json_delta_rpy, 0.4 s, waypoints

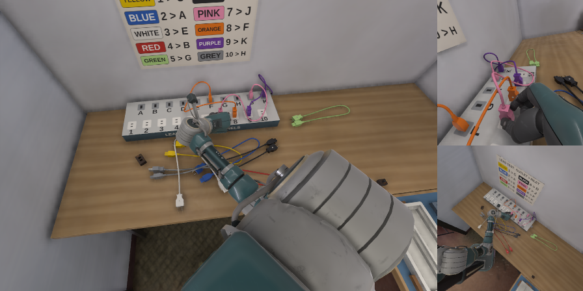R 488 -440 65, 57 -51 -65, -64 -77 5, 0, tips 19 39 123, 16 63 127, 7 45 63, -10 43 56, -22 41 51. Base. Head -45 57. Camera 100 -52 693, 38 -38 -84, -71 -71 0

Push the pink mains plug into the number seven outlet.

{"arm": {"position": {"x": -1.4, "y": -1.4, "z": 12.0}, "rotation": {"roll": 0.8, "pitch": 0.7, "yaw": 6.3}, "grip": 0.03, "thumb": {"thumb_x": 0.9, "thumb_y": -2.4, "thumb_z": -0.8}, "index": {"index_x": -0.1, "index_y": 2.8, "index_z": -0.8}, "middle": {"middle_x": 0.0, "middle_y": 0.1, "middle_z": 0.6}, "ring": {"ring_x": 0.4, "ring_y": -1.2, "ring_z": 0.6}, "little": {"little_x": 0.6, "little_y": -0.7, "little_z": 0.2}}}
